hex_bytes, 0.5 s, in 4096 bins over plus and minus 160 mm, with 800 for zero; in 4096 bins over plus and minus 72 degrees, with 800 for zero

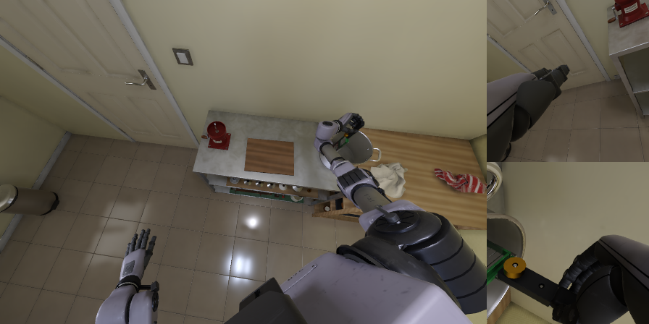R 587 728 475, 94 27 -22, 22 4 97, 19, tips 15 29 124, 22 64 126, 5 63 125, -12 62 121, -31 61 109. L -363 741 -116, 0 100 0, 40 0 -92, 28, tips 55 -104 74, 30 -143 97, 5 -150 106, -20 -144 97, -44 -120 89. Base. Head -32 69. Camera 1005, 0 93 36, 100 0 0

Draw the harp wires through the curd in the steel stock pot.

84C8EB6C0800800800F3C800800800800800800800800800800800800800800800800800800800800800B5E800800800800800800800800800800800800800800800800800800800800
